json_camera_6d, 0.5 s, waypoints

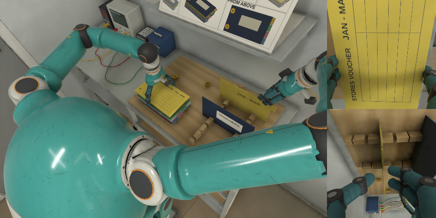R 359 -50 725, -21 24 95, -69 65 -32, 20, tips 0 -19 145, 12 18 147, -12 18 147. L -15 -72 933, 17 54 83, -72 64 -27, 126, tips 0 71 146, 12 -72 146, -12 -71 146. Base. Camera 786, -16 -57 -81
{"right": {"position": [0.359, -0.050, 0.725], "rotation": [0.694, 0.719, -0.029, -0.689, 0.652, -0.316], "gripper": 0.020, "thumb": [0.000, -0.019, 0.145], "index": [0.012, 0.018, 0.147], "middle": [-0.012, 0.018, 0.147]}, "left": {"position": [-0.015, -0.072, 0.933], "rotation": [0.675, 0.548, -0.494, -0.719, 0.638, -0.274], "gripper": 0.126, "thumb": [0.000, 0.071, 0.146], "index": [0.012, -0.072, 0.146], "middle": [-0.012, -0.071, 0.146]}, "base": [0.000, 0.000, 0.000]}

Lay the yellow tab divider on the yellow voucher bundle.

{"right": {"position": [0.351, -0.049, 0.741], "rotation": [0.692, 0.721, -0.027, -0.691, 0.651, -0.313], "gripper": 0.011, "thumb": [0.000, -0.016, 0.145], "index": [0.012, 0.013, 0.147], "middle": [-0.012, 0.013, 0.147]}, "left": {"position": [-0.014, -0.072, 0.933], "rotation": [0.671, 0.536, -0.512, -0.719, 0.640, -0.272], "gripper": 0.110, "thumb": [0.000, 0.052, 0.151], "index": [0.012, -0.057, 0.150], "middle": [-0.012, -0.058, 0.151]}, "base": [0.000, 0.000, 0.000]}
